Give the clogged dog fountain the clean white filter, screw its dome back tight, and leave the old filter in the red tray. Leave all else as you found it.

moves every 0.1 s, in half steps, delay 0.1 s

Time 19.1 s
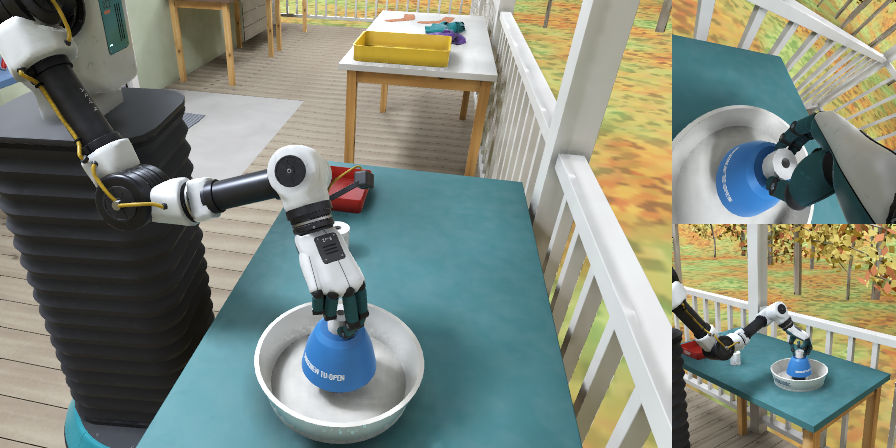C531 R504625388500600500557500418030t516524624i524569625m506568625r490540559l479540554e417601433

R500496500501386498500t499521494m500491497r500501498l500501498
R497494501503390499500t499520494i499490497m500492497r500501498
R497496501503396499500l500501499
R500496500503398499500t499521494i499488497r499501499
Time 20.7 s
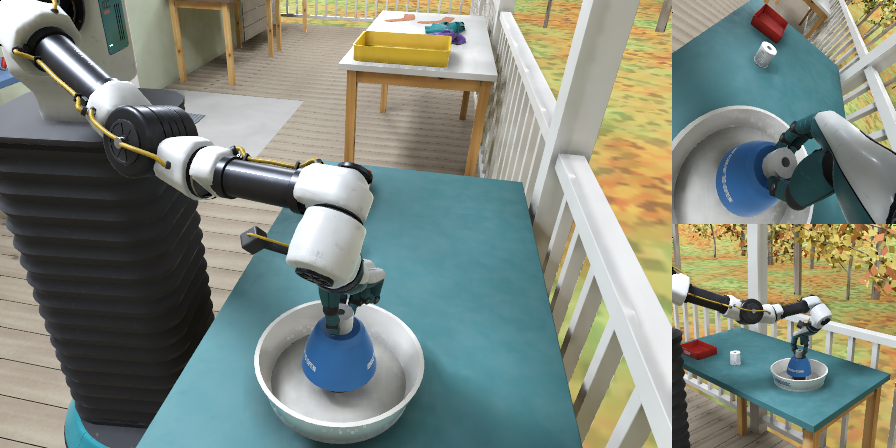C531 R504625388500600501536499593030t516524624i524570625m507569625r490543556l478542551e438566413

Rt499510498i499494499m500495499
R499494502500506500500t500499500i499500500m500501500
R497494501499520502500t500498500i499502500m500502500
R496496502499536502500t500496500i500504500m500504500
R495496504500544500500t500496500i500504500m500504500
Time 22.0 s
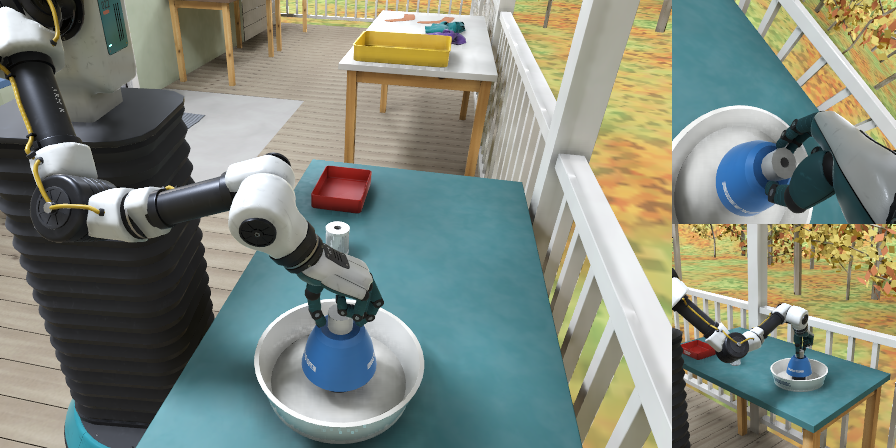C531 R504624388500600501600500500042t515518624i524575626m507575625r490541563l479539557e407595414

R499498504499612502500r500500502
R499498502499614502500l500500501
R501498503499614502500r500499501
R501498503499616502500
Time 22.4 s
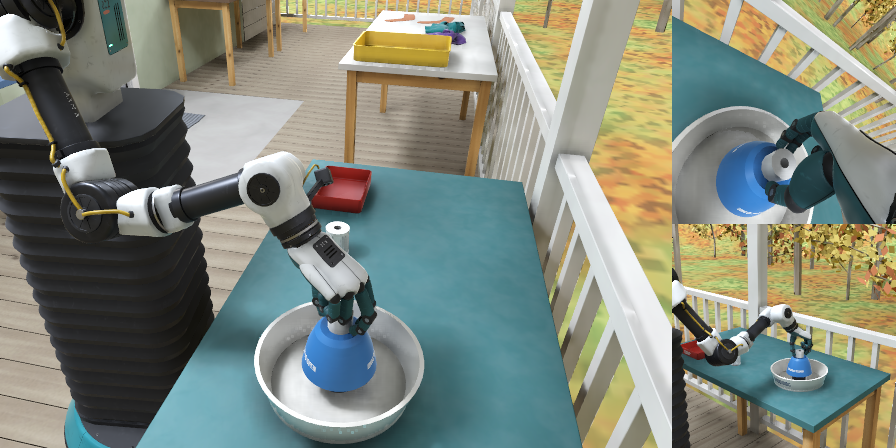C531 R504624388501600501572500430042t515518624i524575626m507575625r490541565l478539559e415601430

R499498504498616503500
R498496503498614503500
R498496503499614504500
R498496503501604503500
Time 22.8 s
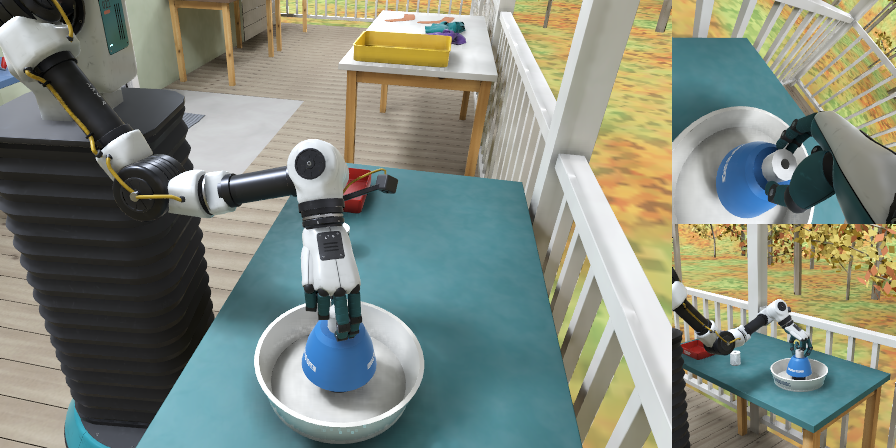C531 R504625388501600500500500400042t515518624i524575626m507575625r490540566l478539559e432593440

R499494504501590503500
R498494503499562502500
R498494503499528502500
R495496504
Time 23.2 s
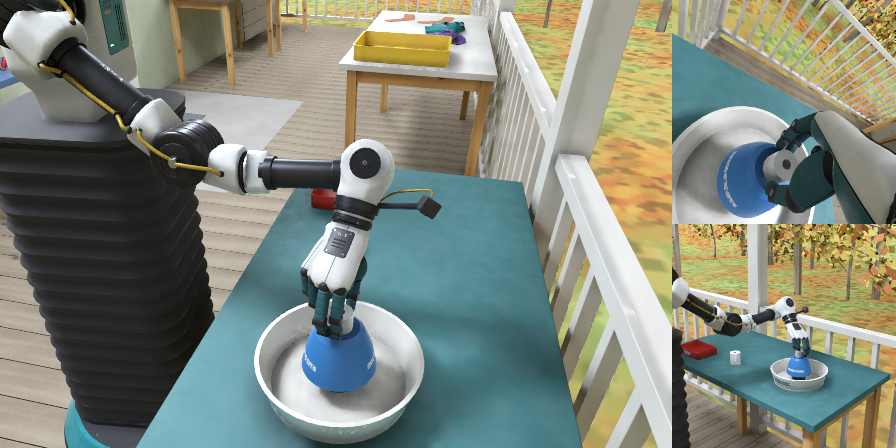C531 R505625388500600500448500415042t515518624i524575626m507575625r490540566l478539559e443581441

hold
hold
Rt500504500i500494500m499495500
hold
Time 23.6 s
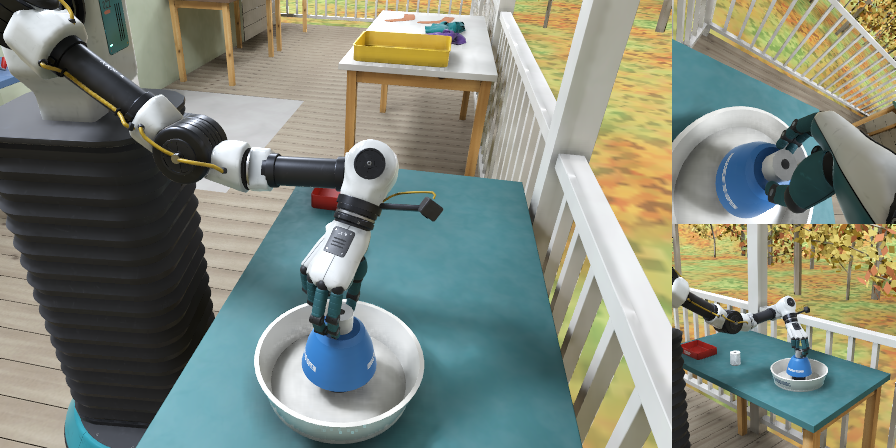C531 R504624388500600500448500415042t515518624i524575626m507575625r490540566l478539559e443581441

Rt500504500i500494500m500495500
R499496502500498500500t500499500
Rt501512498i499494498m500494498r500500499l501500499
R498496503500494500500t502525493i499488496m499489495r500500497l501500497
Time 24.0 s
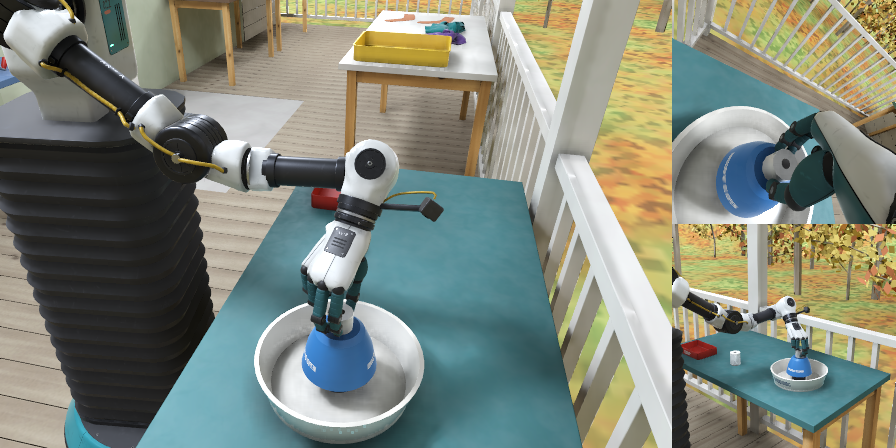C531 R504624388500600500448500414034t515521624i524569626m506570626r490540566l478539559e443581441

R498496503500470500500t503534488i498484495m499484493
R498496503500442500500m499485494r500500497
R497494501501414498500i498483495m500484494r500500497l501501498
R497494501501398498500t502531489i498484495l501501498
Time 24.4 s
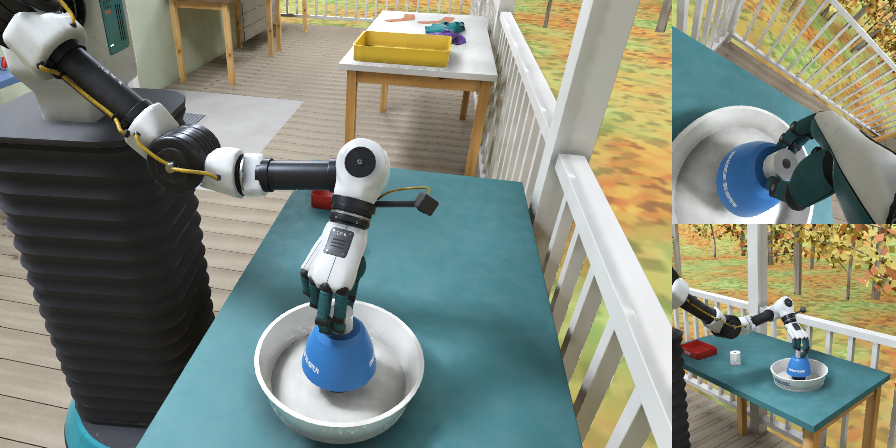C531 R505625388500600500473500404029t516524624i523568625m505569625r490540562l479539556e434591441

R497494501498388499500t501529491i498484496m500485495r500500497l500501498
R497496501498386499500t501527492i498486497m500487496r500501497l500500498
R497496501500386500500t500524493i499488497m500488496l500500498
R497496501500386500500t500522494i499489497m500490497r500501497l500501498
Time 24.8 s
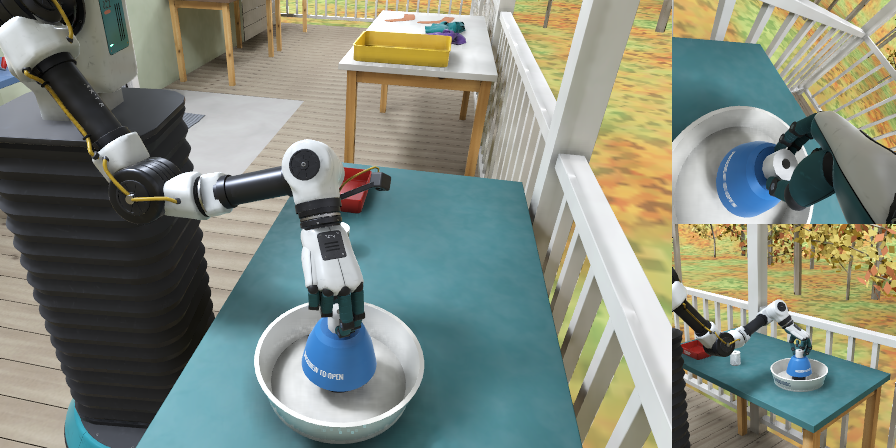C531 R504624388500600500548500412030t516523624i524568626m506568625r490541559l479540553e418600433

R497496501501386498500t499519495i499491497m499491497l500501498
R497496501501386498500t499517496i499492498m499492498r500501498
R497496501501390498500t499516496l500501499
R497496501503394499500t499518496m500492497r500502499
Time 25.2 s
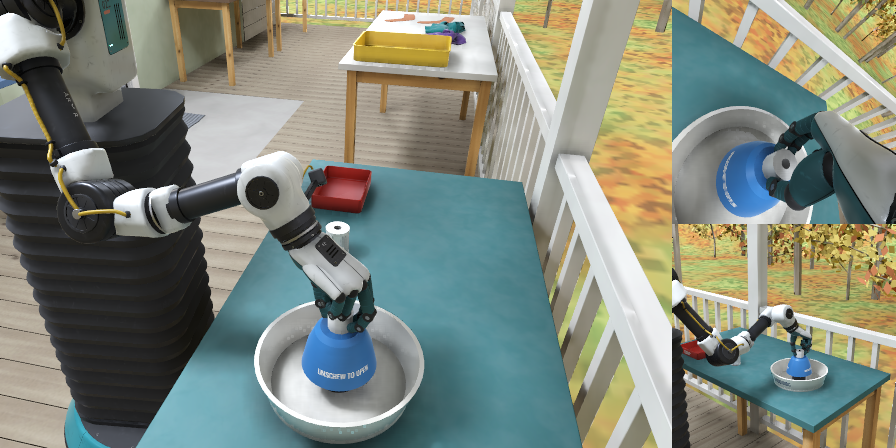C531 R504624388500600500593500464030t516523624i524568625m506569625r490541557l478541551e409599420

R497496501503398499500t499519495i498490497m500491496
R498496499502400501500t499520495
R498496499500404500500m500490497
R498496499502408501500t499521494i499489497m500490497
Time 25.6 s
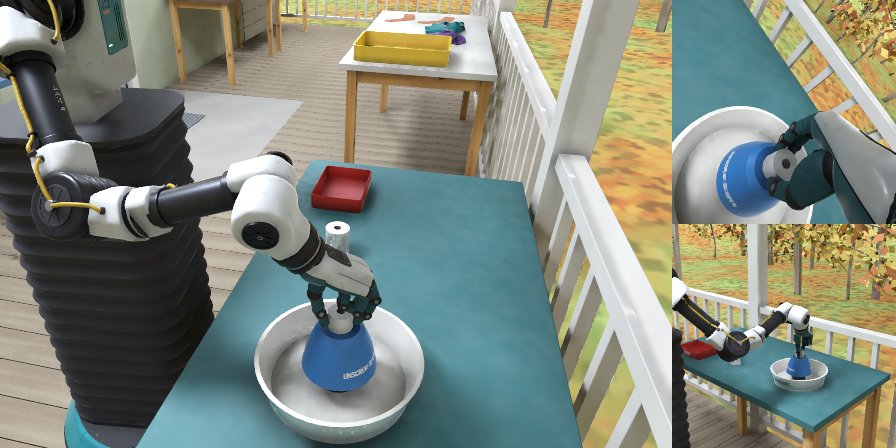C531 R504624388500600499590501543030t516523624i524568625m506569625r490543556l478542551e414587409

R499496497503414499500t499523493m500489496
R498494499503426499500
R498494499500442500500i498488497
R498494499500452500500t499522494
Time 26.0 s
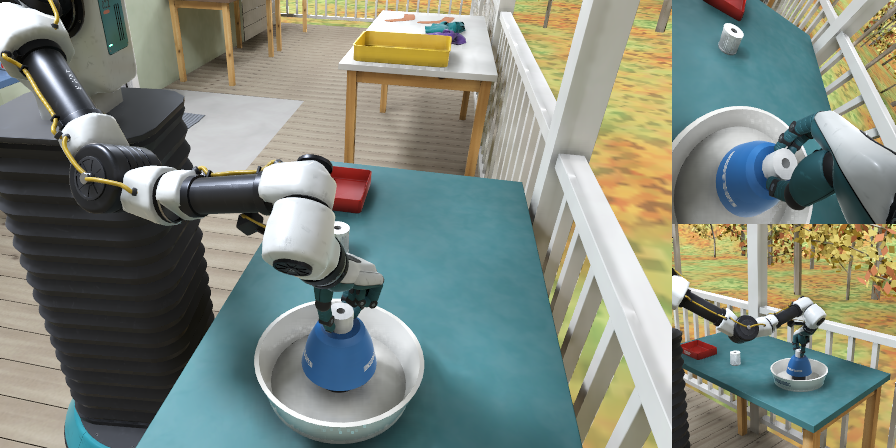C531 R504624388501600500554500584030t516524624i525568625m506569625r490543556l478542551e430575411

R499494502500466500500
hold
hold
Rt498520494i498488497
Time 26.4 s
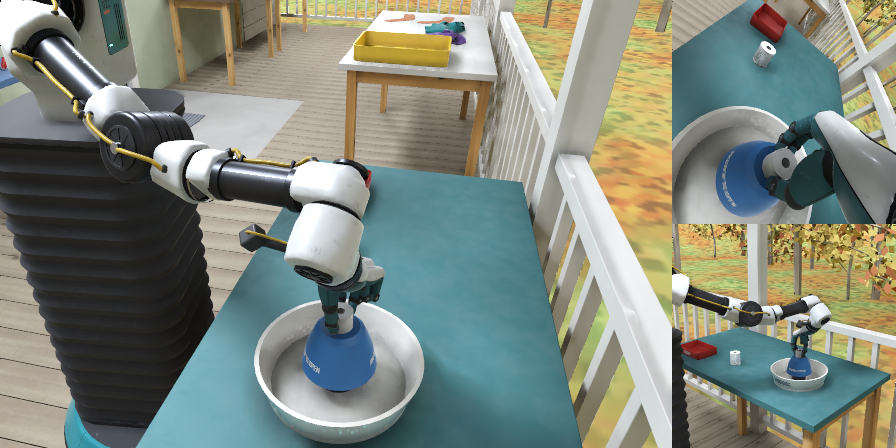C531 R504624388501600500537500593030t517524624i524569625m507569625r490543556l478542551e437568413

hold
Rt498513497i499492498m500493498
Rt500503500i500498500m500498500
R499496502501508503500t500499500i500502500m500501500
R497496501501524503500t500497500i500504500m500503500
R497496501500538500500t499495500i499506500m500505500r500499501l500500501
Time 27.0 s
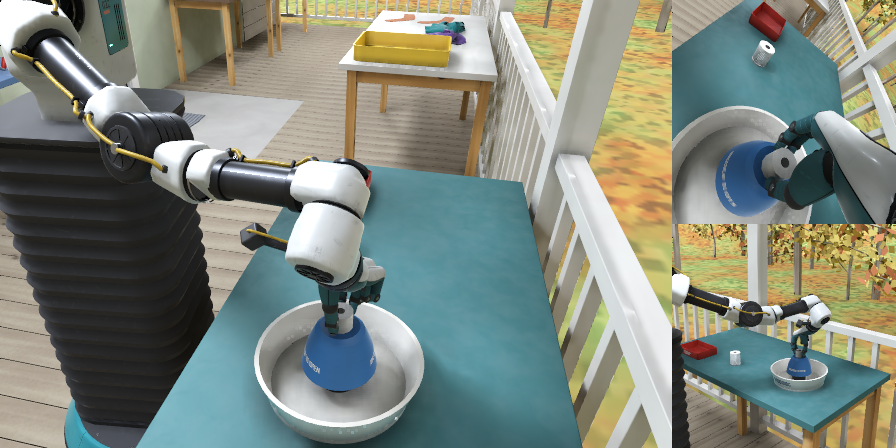C531 R505624388500600500543500591035t517522624i525571626m507571625r490543556l478542551e435570412

R496496502500548500500t498495500i499505500m500505500r500498504l500498504
R496494502500564500500t498497500l500499503
R497494505500578500500t499500500i500501500m500501500r500499506l501498505
R497496505501588498500r500499505l500500503
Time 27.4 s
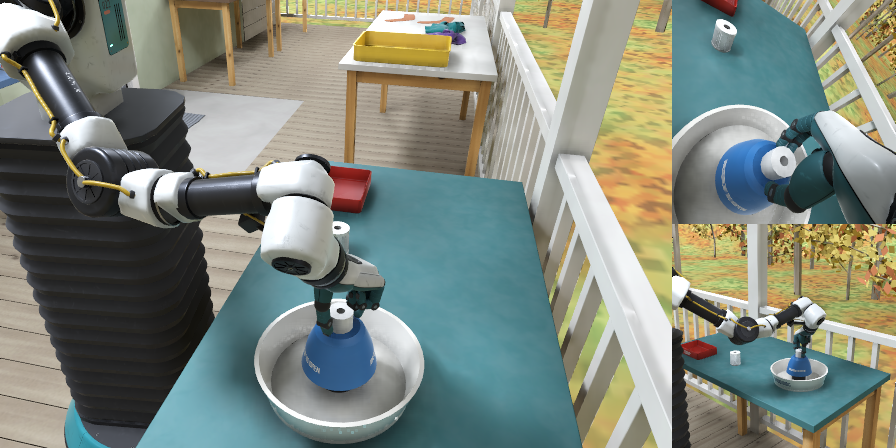C531 R504624387499600499576501565043t515518624i524576626m507576626r490541560l478540555e419584408

R498496506501592498500i500499500r500499504l500500503
R499496504500598500500r500500502l500500502
R499498504500602500500r500500502
R501498503500604500500l501499502
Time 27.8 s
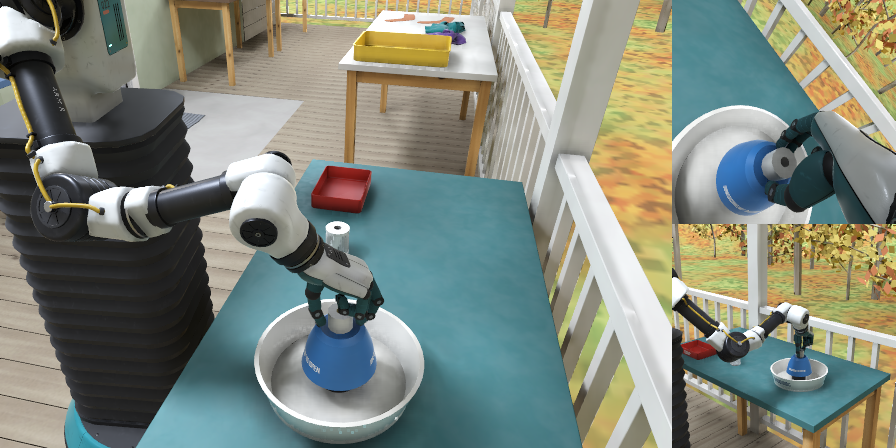C531 R504624388500600500600500503042t515518624i524575626m507576626r490540565l478540558e407594412

R501498503500606500500
R501496503500610500500
R498498503499614502500
R498498503498616503500
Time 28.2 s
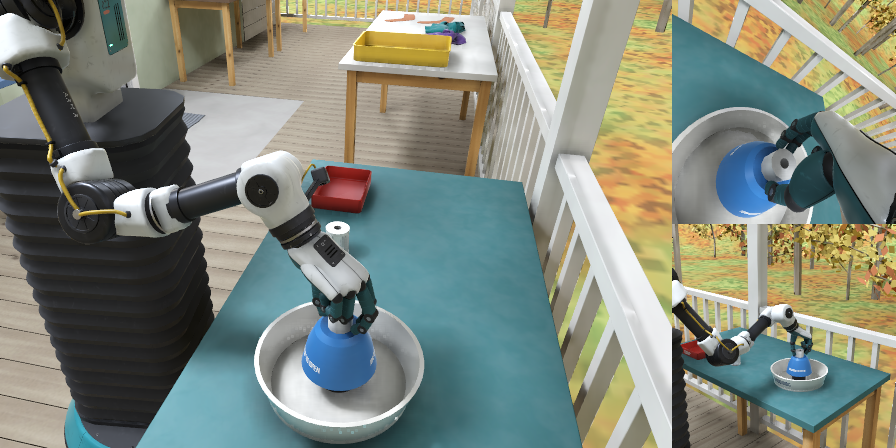C531 R504624388501600501581500441042t515518624i524575626m507576626r490540566l479539559e410600423

R501498503498616503500
R501496503498616503500
R501496503499614502500
R498496503499612502500
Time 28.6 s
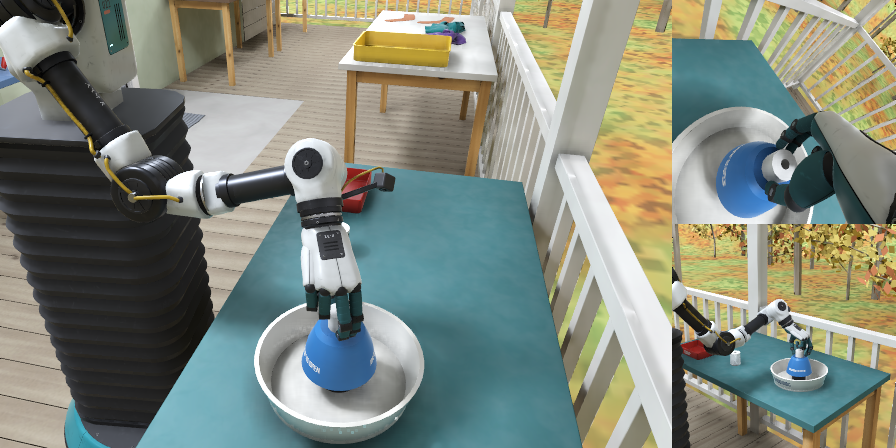C531 R504624388501600501514500401042t515518624i524575626m507576626r490540566l479539559e425598438

R498496503501602503500
R497494505501584503500
R497494505501550503500
R497494505499520502500
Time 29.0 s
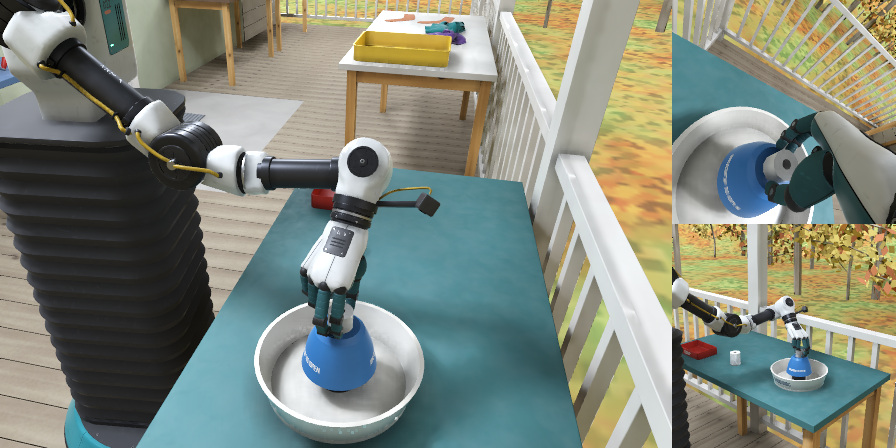C531 R504624388500600500449500414042t515518624i524575626m507576626r490540566l479539559e442581441

hold
hold
hold
Rt500505500i500494500m500494500
R499498502
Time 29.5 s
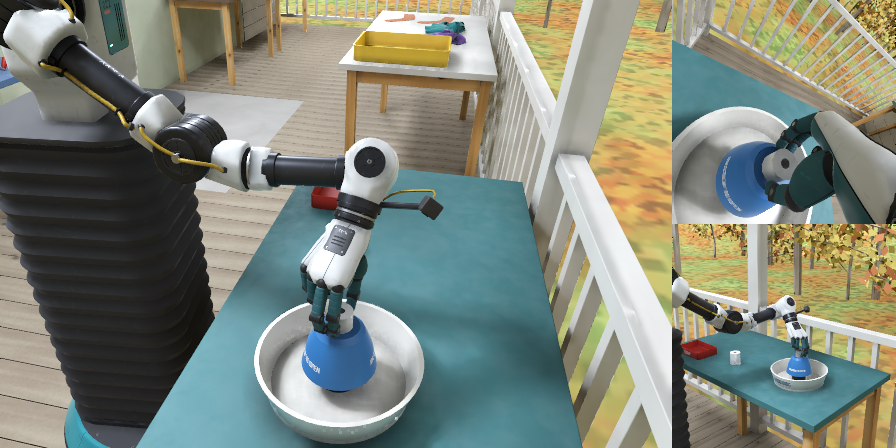C531 R504624388500600500447500415042t515519624i524575626m507575626r490540566l479539559e443581441

R499496502500498500500i500494500m500494500
Rt499500500i500499500m500499500
R497496501500498500500t501513497i499493498m499494497r500500499l500500499
R499496502500494500500t502526492i498487496m499488495r500500497l500500497
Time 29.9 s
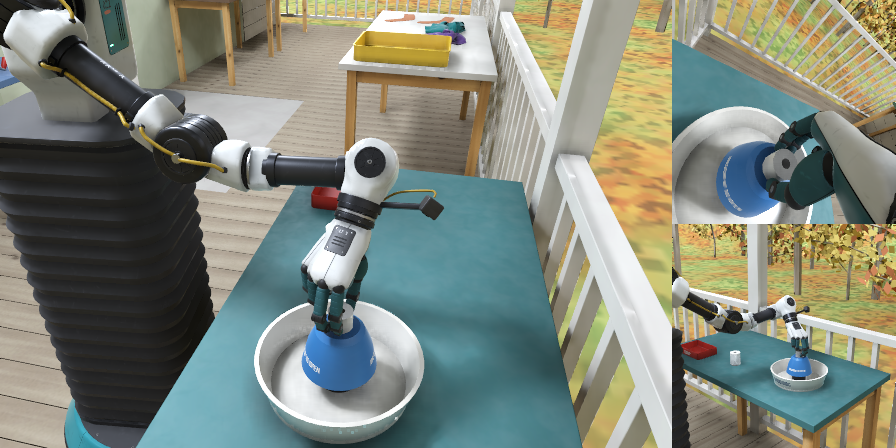C531 R504624388500600500448500414034t515522625i524570626m507571626r490540566l479539559e443581441

R498496503500470500500t503532489i498484495m499485494
R496494502500442500500i498486496r500500497l501501497
R497494501501414498500i498484496m500485495r500500497l501501498
R497494501501396498500t502529490i498485496m500486495l501501498
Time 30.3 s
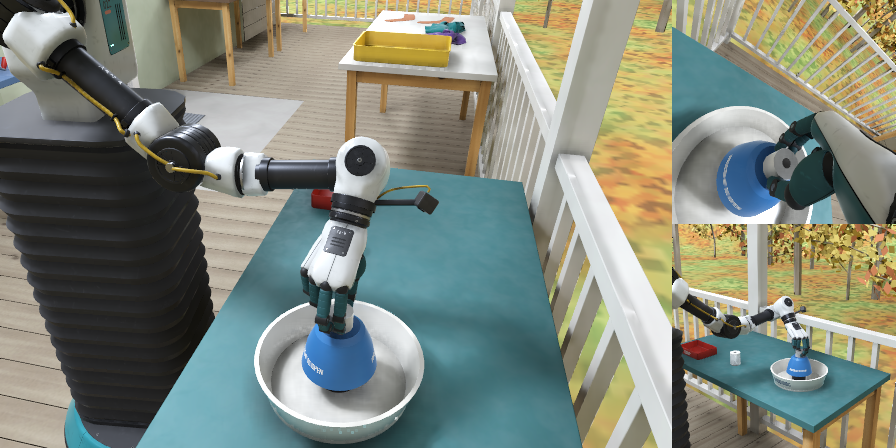C531 R504624388500600500473500404029t516524624i524568625m506569625r490540562l479540556e434590441

R497494501498388499500t501527491i498486496r500500497l500500498
R497496501498386499500t501525492i498488496m500489496l500500498
R497494501500386500500t500523494i499489497m500490497r500501497l500500498
R497494501500386500500t500521494i499490497m500491497l500501498
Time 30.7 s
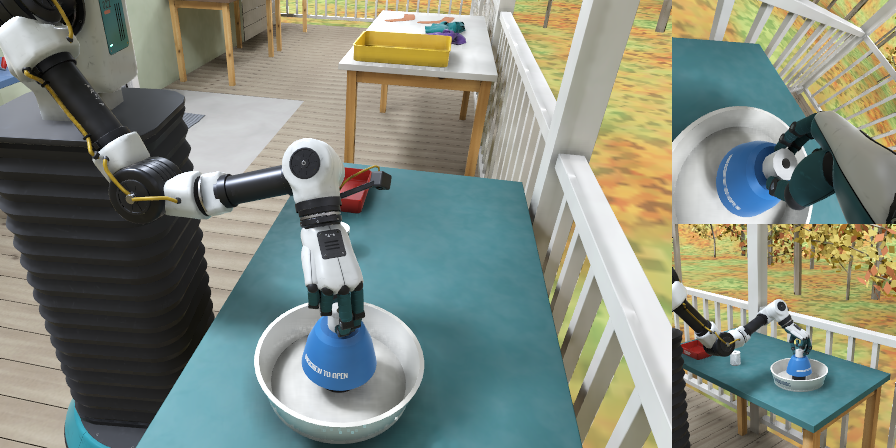C531 R504624388500600500539500408029t516524624i524568625m506569625r491540559l479540554e422599436

R497496501501386498500t499520494
R497496501501386498500t499519495m500491497r499501499l500501499
R497494501501390498500i498490498r499501499l500501499
R497494501501394498500t499521494i498489497m500490497
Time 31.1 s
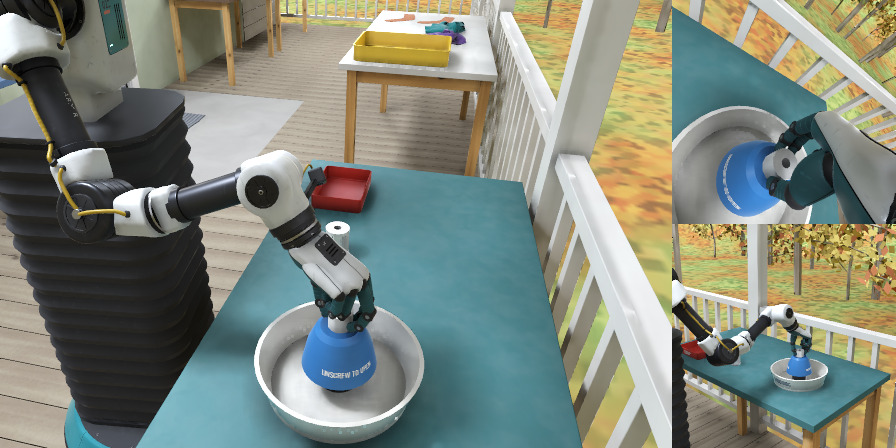C531 R504624388500600499596500473030t516524624i524568625m506569625r490541557l479541552e407597416

R498494499503398499500r500501499
R498494499503400499500
R498494499503404499500
R498494499502408501500
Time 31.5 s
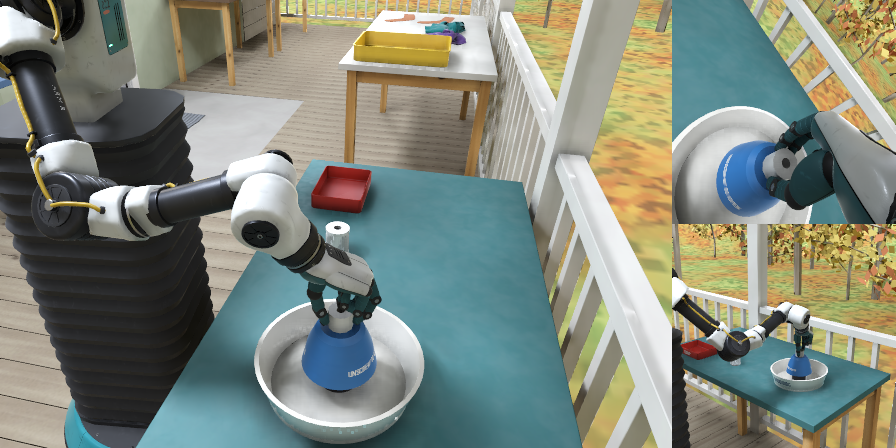C531 R504624388500600499590500543030t516524624i524568625m506569625r490542556l478542551e414587408

R498496499500412500500r500501500
R500494500500426500500
R500494500502442501500t498521494
R498494499502452501500i498488497
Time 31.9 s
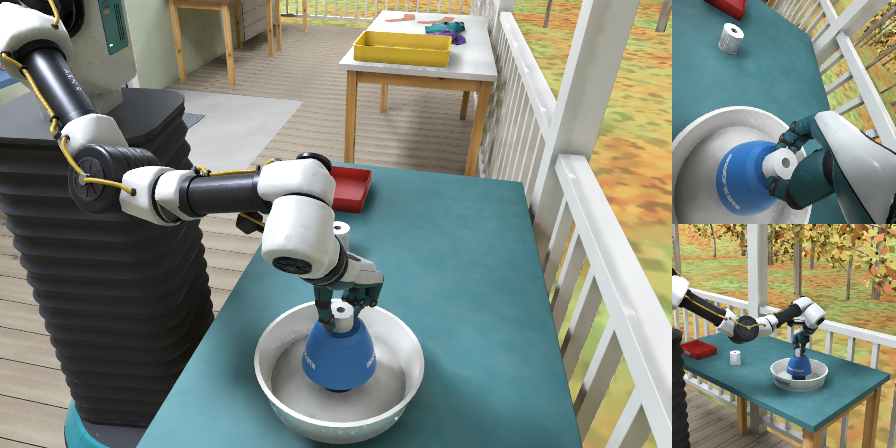C531 R504624388500600499554500584030t517524624i524569625m506569625r490543556l478542551e430575411

R499494502500466500500
hold
hold
hold
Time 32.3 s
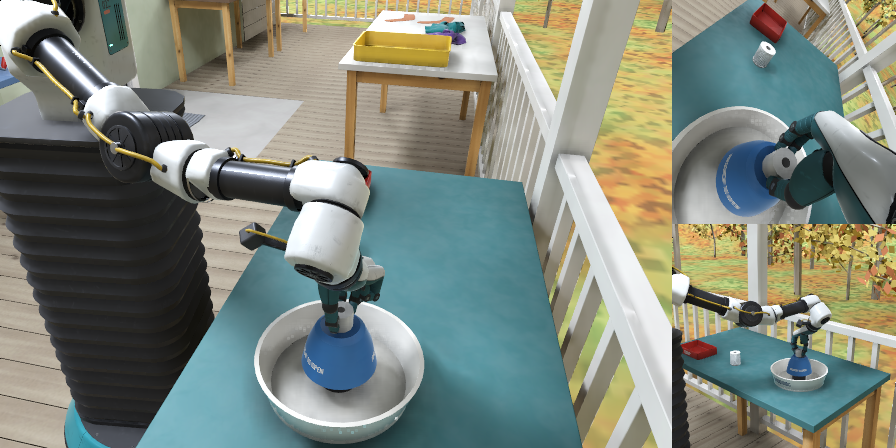C531 R504624388501600500537500593030t516525624i524569625m506569625r490543556l478542551e436568413

Rt498513497i499492498m500493498
R499494502502504501500t500502500i500499500m500499500
R499494502500520500500t500498500i500502500m500502500
R497496501499538502500t500497500i500504500m500504500
R496496502499550502500t499495500i499505500m500506500r500499501l500499501
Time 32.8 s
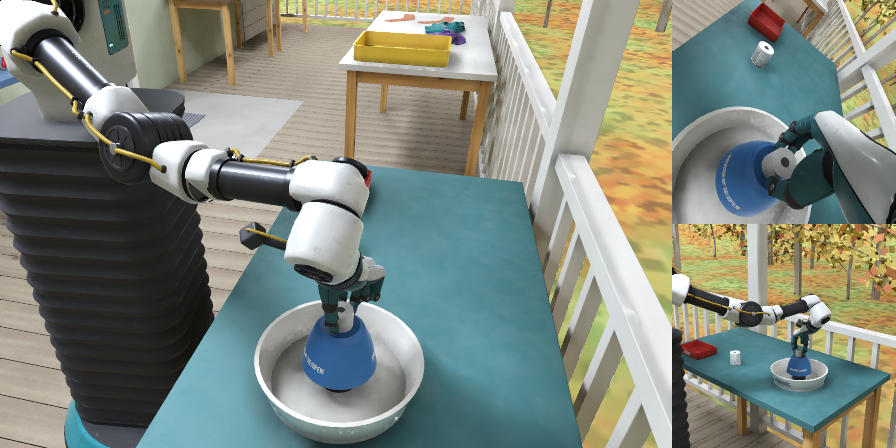C531 R505623388501600499544500590034t517523624i524572626m506571626r490543556l478542551e431574411

R496496502502564501500t499496500m500504500r500500503l500500503
R497496505503578499500t499497500r500498506l500499504
R497496505501588498500t499499500r500499504l501497504
R497496505500592500500r500497504l501498505
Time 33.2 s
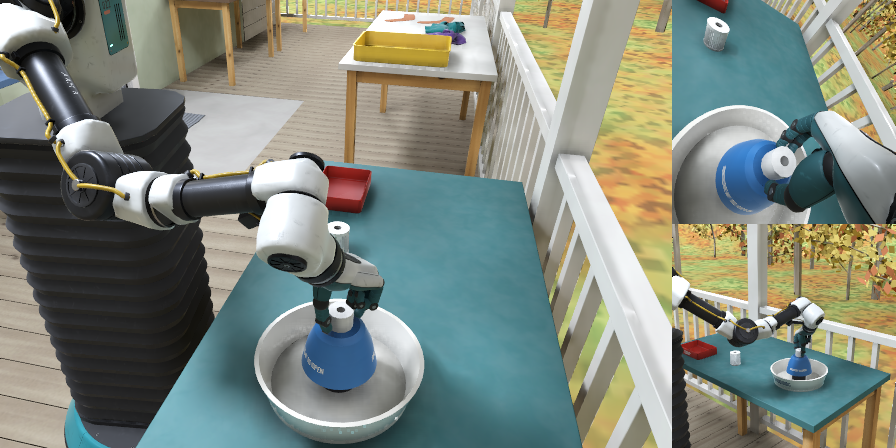C531 R504623388500600500580500560042t516518624i523576626m506575626r490542561l478541554e415586408

R498496506500596500500r500498503
R499498504500600500500r500499503
R501498503500604500500l500500502
R501498503500608500500r500501502
